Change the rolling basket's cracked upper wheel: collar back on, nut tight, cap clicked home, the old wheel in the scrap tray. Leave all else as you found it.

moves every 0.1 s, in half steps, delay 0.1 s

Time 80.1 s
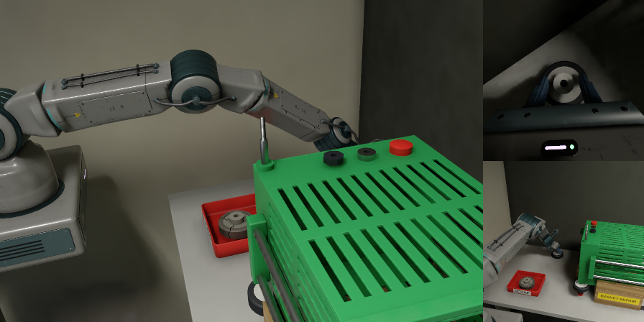C527 R576662484557581484472500404052e472569466

R500500500498500499460
R500500500498500499460
R500500500500500500460
R498500499500500500490
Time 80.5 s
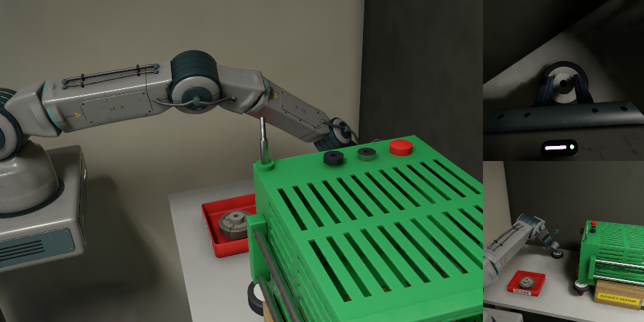C527 R576662484557580483472500404034e472569466

R500500500500500500490
R500500500500500500490
hold
hold
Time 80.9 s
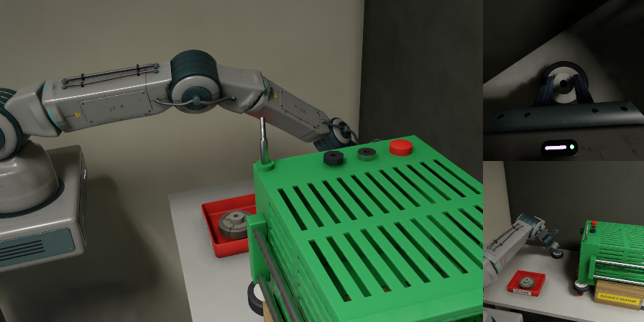C527 R576662484557580483472500404034e472569466

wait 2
R500486500
R500466500
R499432497
R497408497
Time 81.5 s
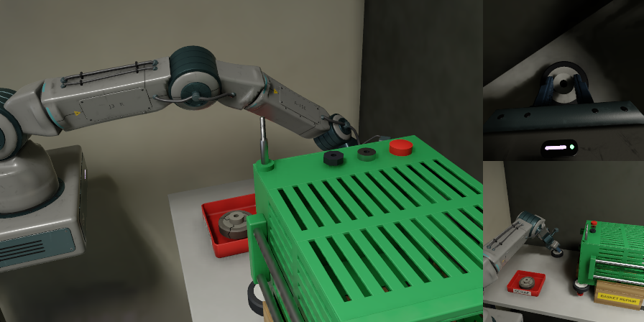C527 R576657484557580483472500404034e472564465

R494394494500502500500e488426477
R492392491500504500500
R490390486500504500500
R486388485500504500500
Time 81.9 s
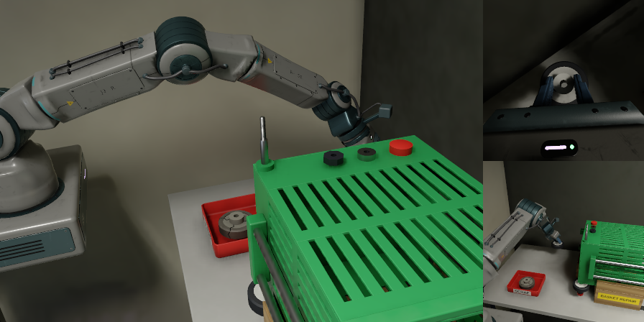C527 R574635483557580482471500404034e468549461

R483384480500506500500
R479382479499508502500
R475382473499508502500
R471382470500510500500
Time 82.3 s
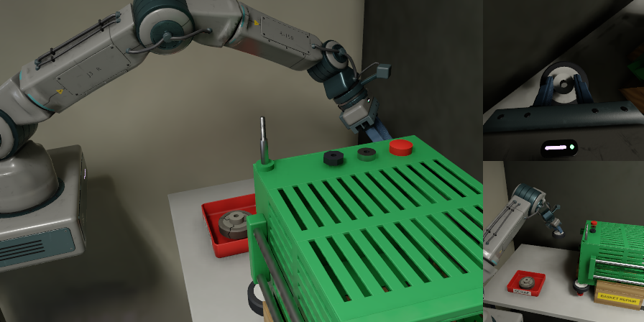C527 R570612478556581480466500406034e462534457

R468382467500510500500e458432474
R467384465500512500500
R468386463500512500500
R468386463500512500500
